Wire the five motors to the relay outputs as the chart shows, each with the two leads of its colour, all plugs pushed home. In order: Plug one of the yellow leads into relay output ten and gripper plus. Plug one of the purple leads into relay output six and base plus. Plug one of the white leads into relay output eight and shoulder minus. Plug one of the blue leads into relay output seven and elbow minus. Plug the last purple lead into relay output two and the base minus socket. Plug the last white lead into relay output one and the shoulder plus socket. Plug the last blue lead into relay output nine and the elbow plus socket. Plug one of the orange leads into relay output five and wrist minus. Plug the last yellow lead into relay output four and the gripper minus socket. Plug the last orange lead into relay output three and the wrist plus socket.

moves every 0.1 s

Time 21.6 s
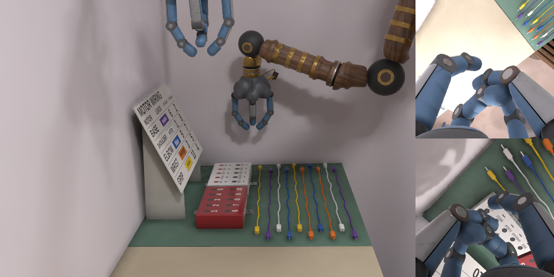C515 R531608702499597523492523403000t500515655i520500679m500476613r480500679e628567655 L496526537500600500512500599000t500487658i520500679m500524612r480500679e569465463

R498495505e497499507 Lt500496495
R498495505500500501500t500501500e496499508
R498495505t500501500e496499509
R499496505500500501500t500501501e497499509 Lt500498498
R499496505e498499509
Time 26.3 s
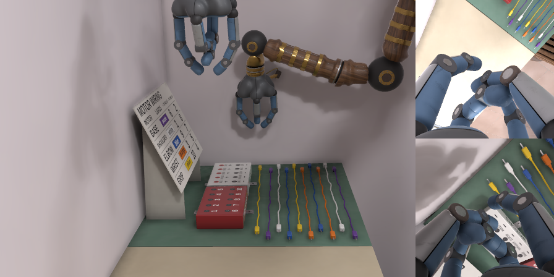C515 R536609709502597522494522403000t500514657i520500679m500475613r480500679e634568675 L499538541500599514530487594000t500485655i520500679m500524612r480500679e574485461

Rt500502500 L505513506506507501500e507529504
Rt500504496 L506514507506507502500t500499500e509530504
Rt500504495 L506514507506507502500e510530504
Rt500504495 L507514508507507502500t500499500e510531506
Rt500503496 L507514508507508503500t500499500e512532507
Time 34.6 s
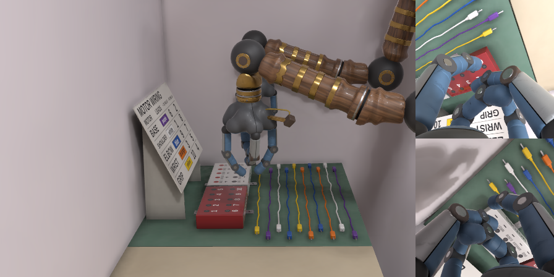C515 R536609709502597522494522403000t500514657i520500679m500475613r480500679e634568675 L521607580498599510514510402000t500485655i520500679m500524612r480500679e616568540

Rt500501501 L505502503494512500500e496499506
Rt500502499 L504501503495510500500t500499499e495499506
Rt500504496 L503501503496509500500e496499505
Rt500504495 L503501502497508500500t500499500
Rt500504495 L503500501498506500500t500499500
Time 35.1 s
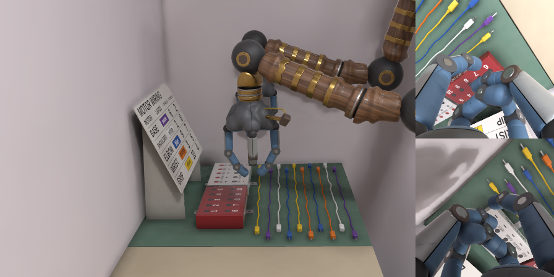C515 R536609709502598522494522403000t500514657i520500679m500476613r480500679e634568675 L522608582500600502495502400000t500485656i520500679m500524612r480500679e615568543

L503500500498504500500t500499501
L502500500499502500500t500499501
L502500500500501500500
Lt500496496
Rt500502499 Lt500496495
Lt500496495
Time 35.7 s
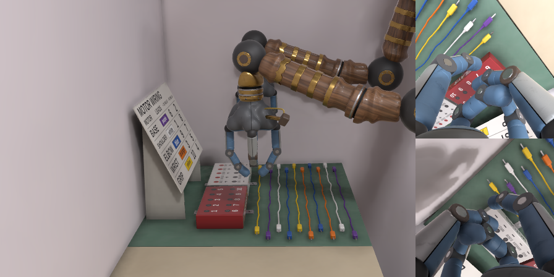C515 R536609709502598522494522403000t500515656i520500679m500476613r480500679e634568675 L523608582500600500491500400000t500486657i520500679m500524612r480500679e615568543

Rt500501500 Lt500497496
hold
Rt500501500
Rt500501501 L500499499
Rt500502499 Lt500499499
Rt500504496 Lt500499500
Rt500504495
Rt500504495 Lt500499501
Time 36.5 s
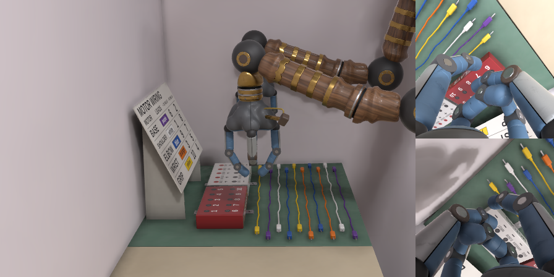C515 R536609709502598522494522403000t500514657i520500679m500476613r480500679e634568675 L523608582500600500491500400000t500485656i520500679m500524612r480500679e615568543

R501504499 L501504499
R501522497 L501523499t500499501
R501541495 L501542499t500498499
R501549494 L501549499t500497496
R501547494t500502499 L501546499t500496495
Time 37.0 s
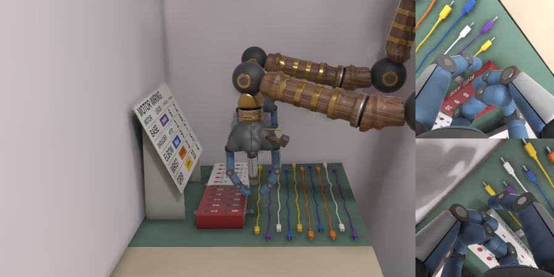C515 R536624708502598522494522403000t500515655i520500679m500476613r480500679e636569673 L523624582501600500491500400000t500487658i520500679m500524612r480500679e618568543

R501537495501500501500 L501537499t500496495
R501525497t500501500 L501526499
R502512498t500501500 L501512499
L501503499t500498498
Rt500501501
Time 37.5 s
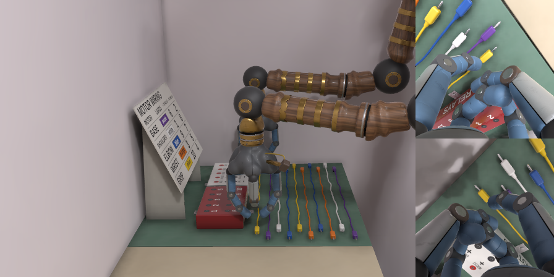C515 R536636706502597523493523403000t500514657i520500679m500475613r480500679e638569672 L523636582500600500491500400000t500485655i520500679m500524612r480500679e620569543

Rt500502499 Lt500499499
Rt500504496 Lt500499500
Rt500504495
R500499499t500504495 Lt500499501
hold
R501499498 Lt500499501
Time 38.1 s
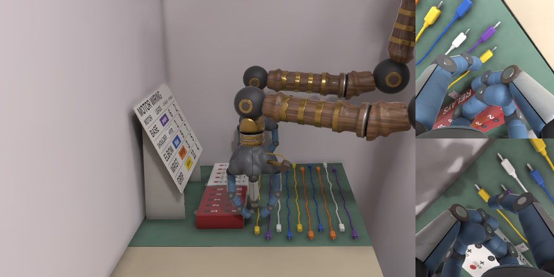C515 R536636706501597523493523403000t500515656i520500679m500476613r480500679e638569672 L523636582500600500491500400000t500486658i520500679m500524613r480500679e620569543

Lt500498499
Lt500497496
R501499500t500502498 Lt500497496
R501505503499501500500t500502498 L502506500500501500500t500498498
R502516506499503500500 L503517499500502500500t500498497
R502520506 L502520499500502500500
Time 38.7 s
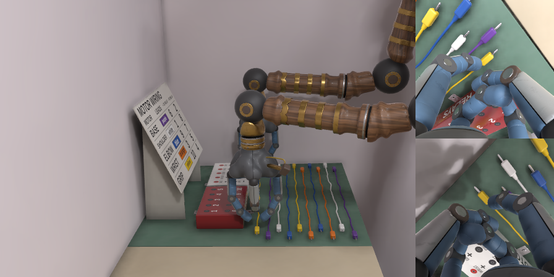C515 R536640707502598522491522403000t500515655i520500679m500475613r480500679e637569672 L523640581500600500489500401000t500486657i520500679m500524613r480500679e620569543

R501516503t500502500 L502517499
R501510500t500501500 L501511500t500497497
R501506499t500502499 L501506500t500497497
Rt500502497 L501502499
hold
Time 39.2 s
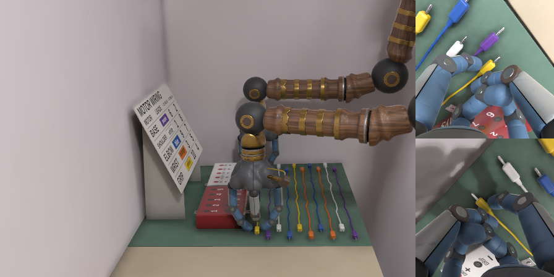C515 R536646708502598522491522403000t500513657i520500679m500476613r480500679e637569673 L523646582500600500488500401000t500485654i520500679m500524612r480500679e620569544

Lt500499499
Rt500503497 Lt500499500
Rt500503496 Lt500499501
R501500499 Lt500498499
Lt500498497i501501500
Lt500498497
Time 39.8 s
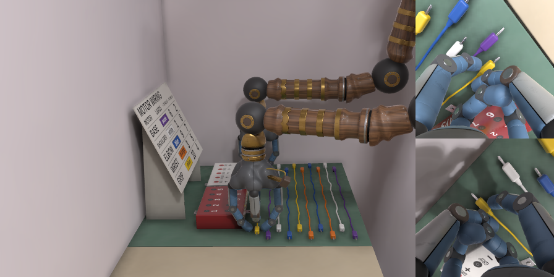C515 R536646708502598522491522403000t500515653i520500679m500475613r480500679e637569673 L523646581500600500488500401000t500486656i520500679m500524612r480500679e620569544

R501500499t500502499i499500500 Lt500498497r499501500
Rr501501500 Lt500497497
Rt500501500i499501499r501501499 Lt500497496i500499500
Rt500501500 Lt500496496i497499500r502500500
Rt500501501r500501500 Lt500495494i495499500r505500500
Rt500502499i501500501r499501501 Li496500500
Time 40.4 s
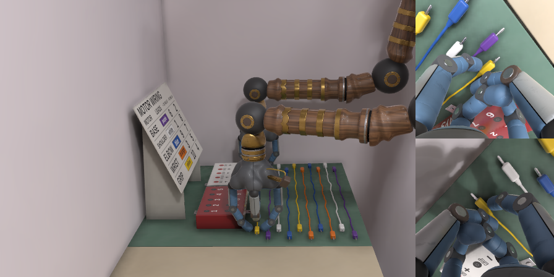C515 R536646708502598522491522403000t500514656i519500678m500475613r481500678e637569673 L523646581500600500488500401000t500484652i518500679m500524612r482500679e620569544

Rt500503497i501500501r497501502 Li499500500r501500500
Rt500503497r496501502 Li499500499r501500499
Rt500503497i502499501r496500502 Lt500496497r501500499
Rt500503497r495500502 Lt500497498i499500500r502500500
Ri503499501r495499502 Lt500497498
Rt500503497r495499502
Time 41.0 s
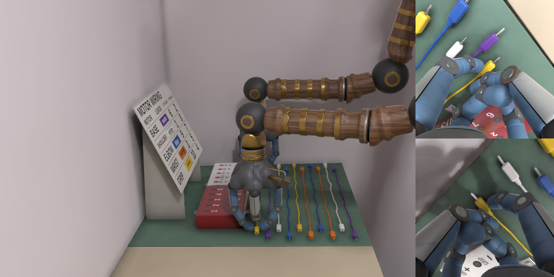C515 R536646708502598522491522403000t500515654i520499679m500476613r480500679e637569673 L523646581500600500488500401000t500483652i515500679m500524612r485500679e620569544

Lt500496495i499500500
Rt500502498i501501500 Lt500496496
Ri500502500r498500501 Lt500496495
Rt500502499i498503500r499500501
Rt500501500
Ri497502499r501501500 Lt500496495
Rt500501500i497500499 L501499500t500497496
Rt500502499i498498499r502502499
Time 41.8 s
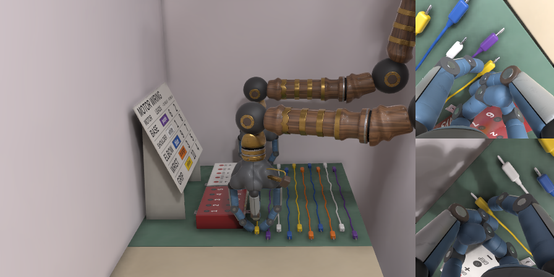C515 R536646708502598522491522403000t500514656i518502679m500475613r480500679e637569673 L523646581500600500488500401000t500482650i515500679m500524612r485500679e620569544

Rt500503497i501498500r502502499 Lt500497497
Rt500503497r502502499 Lt500497498i498500500r502500500
Rt500503497r501501499 Lr503500500
Rt500503497r499500500 Lt500497498i495500498r505500499
Rt500503497i502500501r498499501 Lt500497499i490500495r510499495
Rt500503497i503500502 Lt500496497
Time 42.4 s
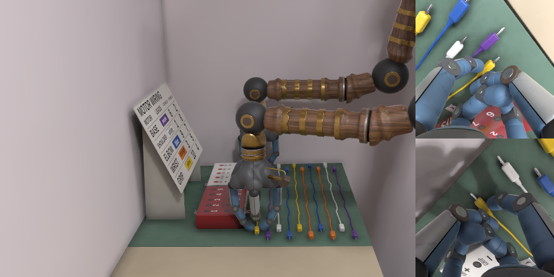C515 R536646708502598522491522403000t500515654i518500678m500476613r481501678e637569673 L523646582500600500488500401000t500483652i514500679m500524612r487500679e620569544

Ri504500502r498498502 Lt500496495
Rt500502498i505500502r497498502 Lt500497496
Ri505501502 Lt500497496r508500495
Rt500502499r497499501 Lt500497495
Ri503501501r497500501
Rt500501500r498501500
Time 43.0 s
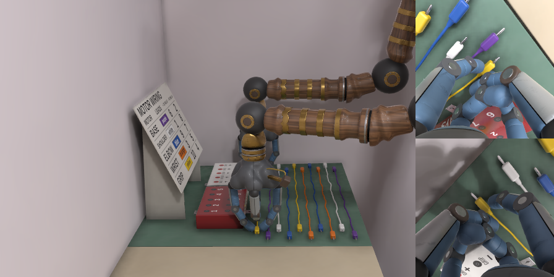C515 R536645708502598522491522403000t500515654i521500679m500475612r479499680e637569673 L523646582500600500488500401000t500483650i514500679m500524612r487500679e620569544

Rt500501500i501501500r499503499
Ri500501500r500504499
hold
Rt500503497i498500500r502499501
Rt500504496r502497501
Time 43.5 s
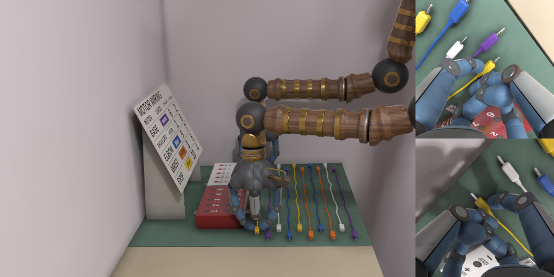C515 R536646708502598522491522403000t500514656i520500679m500476613r480502679e637569673 L523646582500600500488500401000t500483650i514500679m500525611r487500679e620569544

Rt500505495i495500500r505497500
Rt500505495r505497500
Rt500505495i495500500
Rt500505495i495500499r506500498
Rt500505494i494501498r508502496
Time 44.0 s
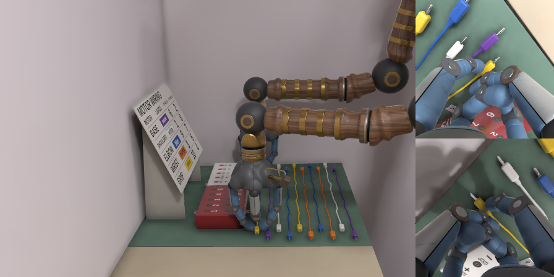C515 R536646708502598522491522403000t500516653i514500679m500476612r486498679e637569673 L523646582500600500488500401000t500483649i514500679m500524612r487500679e620569544

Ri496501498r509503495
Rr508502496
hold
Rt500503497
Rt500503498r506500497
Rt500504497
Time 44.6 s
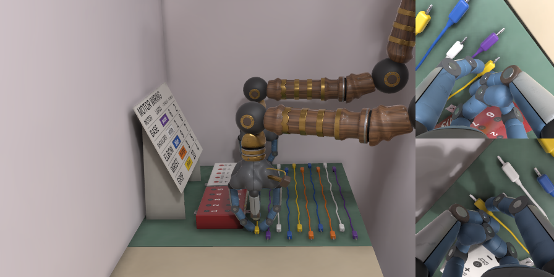C515 R536646708502598522491522403000t500517652i515500679m500476612r487500678e637569673 L523646582500600500488500401000t500483649i514500679m500524612r487500679e620569544

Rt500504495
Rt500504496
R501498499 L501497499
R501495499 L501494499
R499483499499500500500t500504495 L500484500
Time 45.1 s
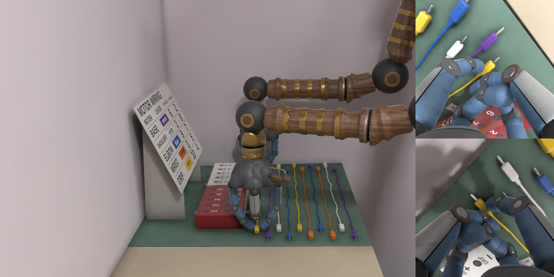C515 R536645708502598522491522403000t500517652i515501679m500476612r487500678e637569673 L523645581500600500488500401000t500483650i514500679m500525611r487500679e621569543

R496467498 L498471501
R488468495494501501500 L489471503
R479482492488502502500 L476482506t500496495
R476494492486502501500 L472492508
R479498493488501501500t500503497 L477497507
